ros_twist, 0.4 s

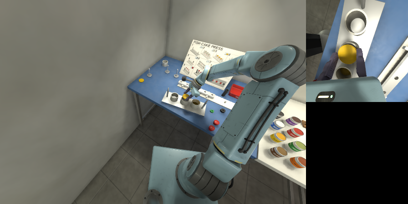R 542 25 95, -7 48 -87, 99 16 1, 47. Camera 15 194 637, 61 8 -79, 13 -99 0

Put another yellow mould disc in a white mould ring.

twist: {linear: {x: -0.002, y: 0.001, z: -0.008}, angular: {x: 0.00, y: 0.00, z: 0.00}}
gripper: {position: 0.037}
